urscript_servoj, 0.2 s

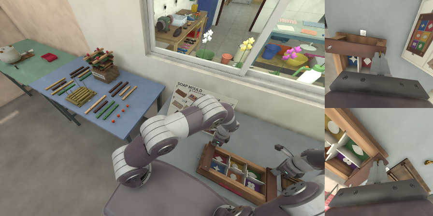R joints 33 39 31 78 0 33 89, 423 -427 105, -1 1 -100, 85 -52 -1, 3. L joints -38 44 26 73 0 38 -54, 425 -98 112, 0 0 -100, 100 -3 0, 3. Torso joints 828. Base. Camera 9 32 839, 55 30 -78, 47 -88 0
servoj([0.5779, 0.6726, 0.5406, 1.3649, -0.0022, 0.5715, 1.5464]) # right
rq_move(246) # right
servoj([-0.6658, 0.7616, 0.4561, 1.2688, 0.0000, 0.6584, -0.9381]) # left
rq_move(247) # left
set_torso([0.828])
set_base([0.000, 0.000, 0.0000])

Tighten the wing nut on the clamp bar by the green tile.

servoj([0.5771, 0.6735, 0.5389, 1.3625, 0.0036, 0.5728, 1.5497]) # right
rq_move(255) # right
servoj([-0.6640, 0.7673, 0.4590, 1.2666, 0.0007, 0.6513, -0.9405]) # left
rq_move(255) # left
